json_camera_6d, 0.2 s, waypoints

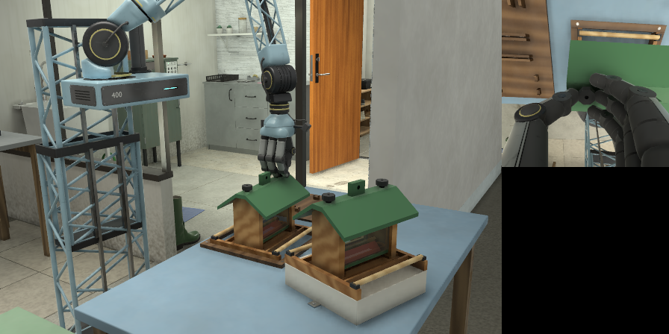R 92 6 1594, 3 97 25, -57 22 -79, 23, tips 0 -22 176, 30 15 177, 0 24 179, -30 15 177. Base. Camera 609, -3 -97 -25
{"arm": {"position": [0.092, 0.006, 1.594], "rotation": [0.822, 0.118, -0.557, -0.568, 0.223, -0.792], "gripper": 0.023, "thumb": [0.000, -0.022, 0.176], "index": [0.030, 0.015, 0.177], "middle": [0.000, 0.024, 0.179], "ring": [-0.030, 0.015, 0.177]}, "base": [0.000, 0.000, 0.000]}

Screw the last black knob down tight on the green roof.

{"arm": {"position": [0.092, 0.007, 1.594], "rotation": [0.822, 0.118, -0.557, -0.568, 0.223, -0.792], "gripper": 0.007, "thumb": [0.000, -0.009, 0.171], "index": [0.030, 0.012, 0.176], "middle": [0.000, 0.009, 0.174], "ring": [-0.030, 0.012, 0.176]}, "base": [0.000, 0.000, 0.000]}
